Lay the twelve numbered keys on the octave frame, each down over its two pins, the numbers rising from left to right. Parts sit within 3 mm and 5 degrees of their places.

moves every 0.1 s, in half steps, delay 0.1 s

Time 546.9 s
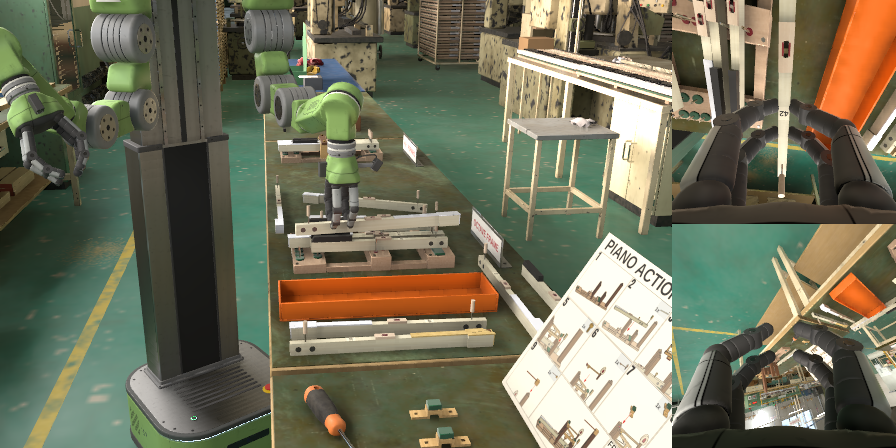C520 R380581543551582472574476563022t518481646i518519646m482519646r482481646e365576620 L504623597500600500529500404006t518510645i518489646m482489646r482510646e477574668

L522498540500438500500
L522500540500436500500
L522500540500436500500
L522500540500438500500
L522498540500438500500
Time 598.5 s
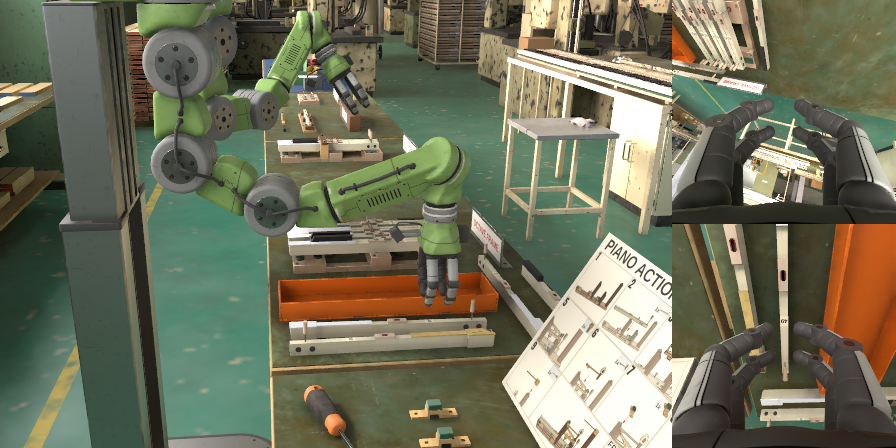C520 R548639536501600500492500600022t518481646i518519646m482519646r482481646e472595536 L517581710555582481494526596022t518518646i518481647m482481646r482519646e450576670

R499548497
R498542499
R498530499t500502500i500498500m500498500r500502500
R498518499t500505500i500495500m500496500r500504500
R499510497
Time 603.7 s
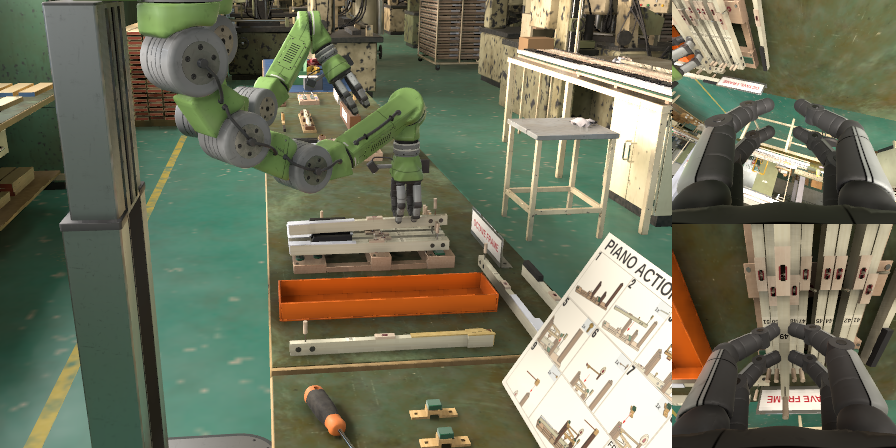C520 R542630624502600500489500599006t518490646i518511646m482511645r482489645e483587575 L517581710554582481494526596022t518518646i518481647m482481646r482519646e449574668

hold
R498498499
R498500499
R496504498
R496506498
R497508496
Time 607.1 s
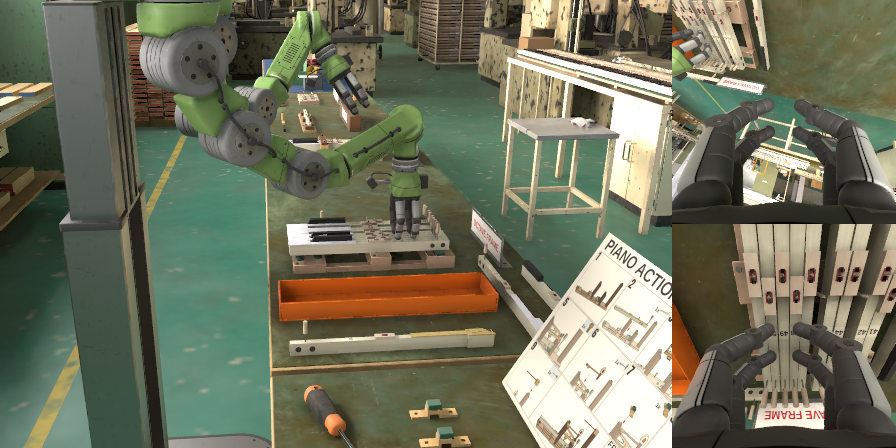C520 R542639624502600501489500599022t518481646i518519646m482518646r482482646e482590574 L517581710555582481494526596022t518518646i518481647m482481646r482519646e449574668

hold
hold
R499466497
R499434497
R498424499
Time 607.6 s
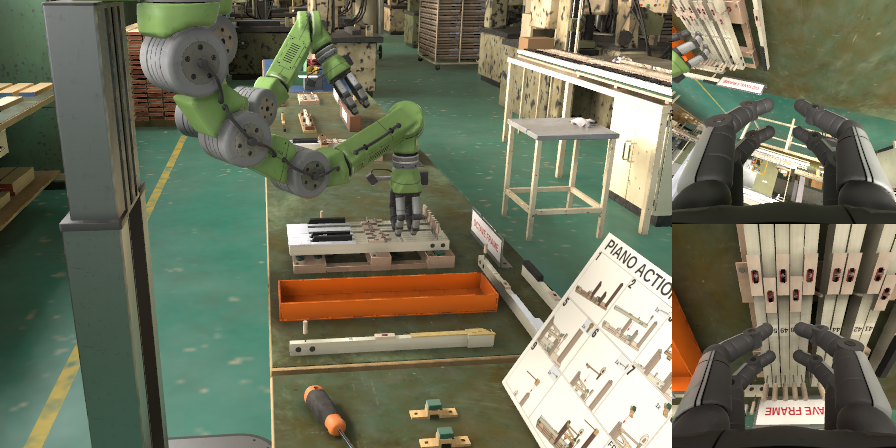C520 R542635624502600501489500599023t518481646i518519646m482519646r482481646e482589574 L517581710554582481494526596022t518518646i518481647m482481646r482519646e449574668

R496440498
R496464498
hold
R499498497
hold
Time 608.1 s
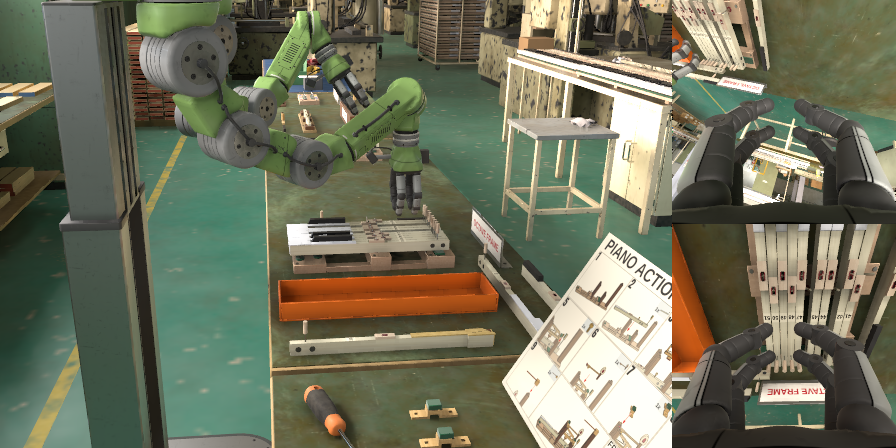C520 R542625624502600501489500599023t518481646i518519646m482519646r482481646e484585576 L517581710555582481494526596022t518518646i518481647m482481646r482519646e449574668

hold
B500499506
B499497516
B498495528
B497492539
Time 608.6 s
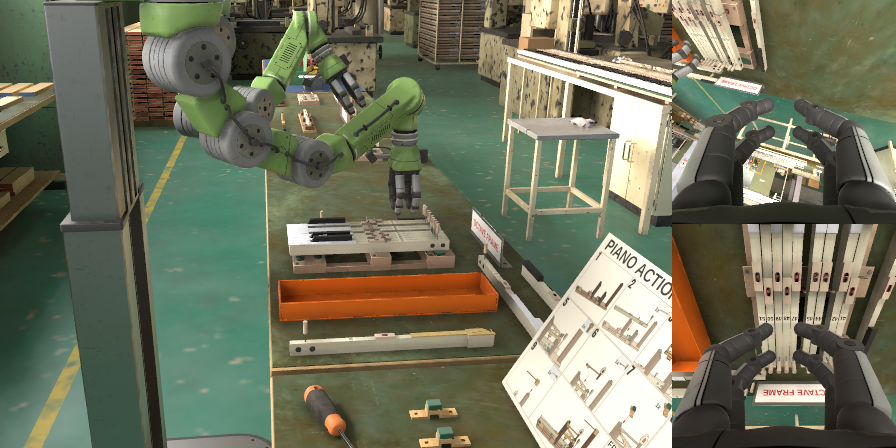C520 R541625627502600501486500599023t518481646i518519646m482519646r482481646e484585577 L513581712555582483491526596022t518518646i518481647m482481646r482519646e447574669

B496490550
B496489559
B496488566
B495486572
B495485576
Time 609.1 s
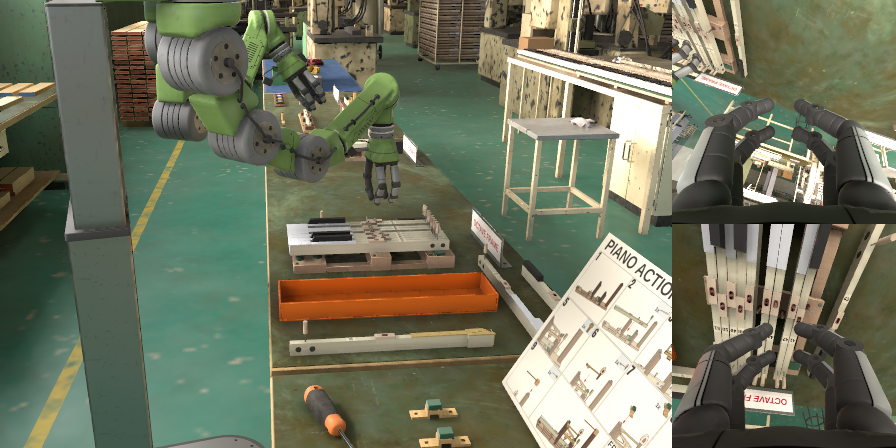C520 R527625647502600501466500594023t518481646i518519646m482519646r482481646e483585585 L483581724557582495472526592022t518518646i518481647m482481646r482519646e429574668

B495485579
L498496495 B495485580
B495485580
B495485576
B495486572
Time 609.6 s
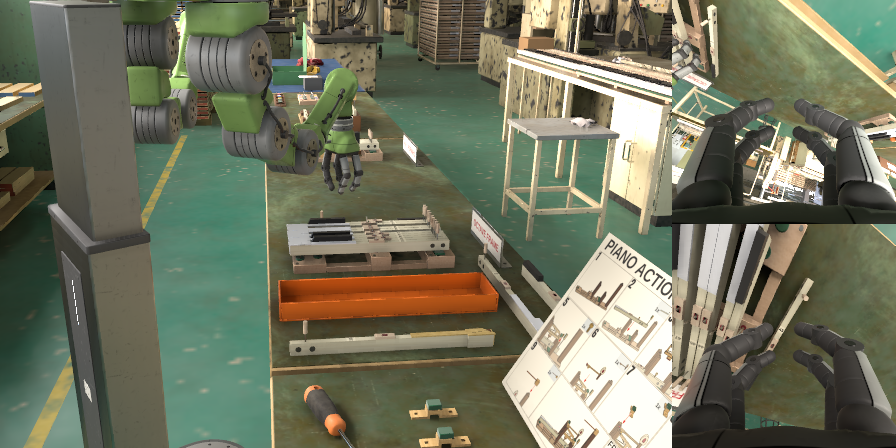C520 R500625671502600502438500578023t518481646i518519646m482519646r482481646e477585599 L434581730556582513444526579022t518518646i518481647m482481646r482519646e398574659

B495487565
B496489558
B497491549
B498493539
B498495527
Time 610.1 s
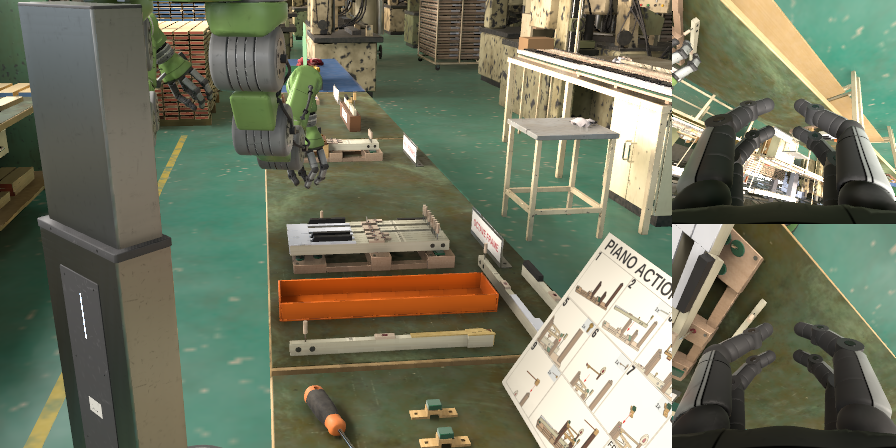C520 R481624680501600502424500565023t518481646i518519646m482519646r482481646e472585605 L404580726553582523430526567022t518518646i518481647m482481646r482519646e384574650

B499497516
hold
hold
hold
hold
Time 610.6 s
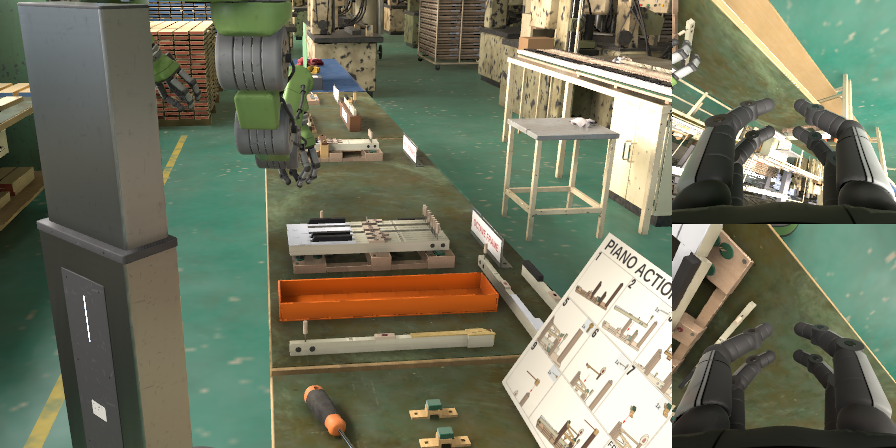C520 R477625682501600502422500562023t518481646i518519646m482519646r482481646e470585607 L398581725552582526427526564022t518518646i518481647m482481646r482519646e380574647

hold
R530498472500512500500
R562498448500524500500
R586498427502534501500
R597498415500540500500
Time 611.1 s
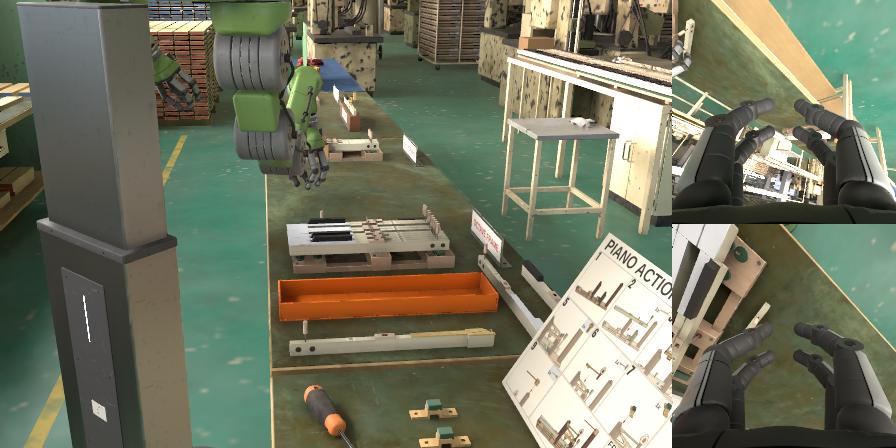C520 R485625675501600502429499571023t518481646i518519646m482519646r482481646e473587603 L398581725552582525427526564022t518518646i518481647m482481646r482519646e380574647

R601500407499544502500
R597498406499544502500
R594498402497548501500
R593498399498550499500
R592500398498552499500t500503499i500495499m500495499r500505499
